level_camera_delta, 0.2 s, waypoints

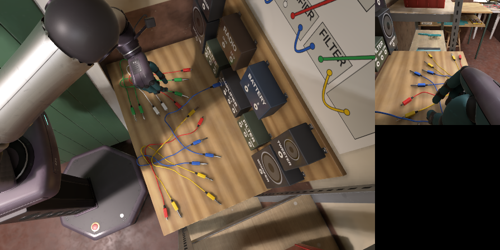R -49 704 363, 57 82 0, 6 -3 -100, 5, tips 15 32 124, 15 60 126, 6 44 74, -10 40 66, -21 39 60. Base. Camera 892, 4 95 30, 100 -4 0

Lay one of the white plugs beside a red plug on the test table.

R496514466496527500495t500504500i501496500m500500499r500500499l500500500
